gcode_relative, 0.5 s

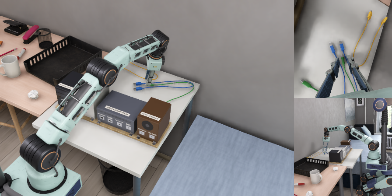R 716 -77 800, 13 22 -97, 81 54 23, 28. Base. Camera -449 -637 1815, 67 32 -66, 46 -89 4

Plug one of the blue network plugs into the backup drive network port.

G91 G1 X-11.5 Y25.7 Z6.9 A1.4 B-0.3 C5.5 S28.3
